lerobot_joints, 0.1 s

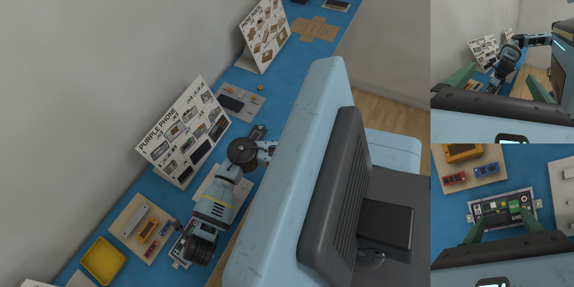R joints 102 -11 -95 83 -120 90 102, 448 138 907, 37 -4 -93, -10 -99 0, 74. L joints 27 48 40 123 -50 86 -42, 341 329 1188, 29 -94 -16, -95 -26 -15, 110. Torso joints 448. Base. Camera 254 128 1760, 30 -40 -87, -89 -45 -10
{"right_j1.pos": 102.1, "right_j2.pos": -10.8, "right_j3.pos": -95.3, "right_j4.pos": 83.1, "right_j5.pos": -120.5, "right_j6.pos": 89.9, "right_j7.pos": 101.5, "right_grip.pos": 67, "left_j1.pos": 26.7, "left_j2.pos": 47.6, "left_j3.pos": 40.1, "left_j4.pos": 122.8, "left_j5.pos": -50.2, "left_j6.pos": 86.1, "left_j7.pos": -41.6, "left_grip.pos": 100, "t1.pos": 448.4, "forward.pos": 0.0, "left.pos": 0.0, "turn_left.pos": 0.0}

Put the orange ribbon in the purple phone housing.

{"right_j1.pos": 105.1, "right_j2.pos": -5.6, "right_j3.pos": -92.5, "right_j4.pos": 89.3, "right_j5.pos": -118.1, "right_j6.pos": 92.6, "right_j7.pos": 100.9, "right_grip.pos": 37, "left_j1.pos": 26.8, "left_j2.pos": 47.7, "left_j3.pos": 39.9, "left_j4.pos": 122.9, "left_j5.pos": -50.3, "left_j6.pos": 86.0, "left_j7.pos": -41.5, "left_grip.pos": 100, "t1.pos": 448.5, "forward.pos": 0.0, "left.pos": 0.3, "turn_left.pos": 0.0}
